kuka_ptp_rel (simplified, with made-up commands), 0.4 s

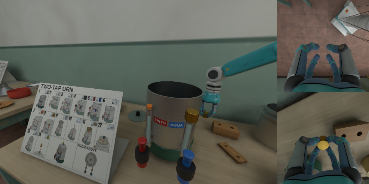R joints 39 83 -70 75 -82 57 24, 386 -608 88, 1 1 -100, -90 44 0, 23, tips 0 -19 123, 20 0 123, 0 17 123, -17 0 123. L joints 61 88 -49 125 -79 92 -43, 354 353 332, -1 -1 -100, -10 -100 1, 30, tips 0 22 123, 22 0 123, 0 -22 123, -22 0 123. Torso joints 501. Base. Camera 156 -48 394, 80 -48 -35, -51 -86 0

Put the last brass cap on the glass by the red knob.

R: PTP_REL {A1 0.08, A2 17.10, A3 2.96, A4 26.70, A5 -1.03, A6 1.59, A7 -10.68}
R: GRIP(8.0)
L: PTP_REL {A1 0.03, A2 -0.06, A3 -0.02, A4 -0.06, A5 -0.02, A6 0.04, A7 0.00}
L: GRIP(30.4)
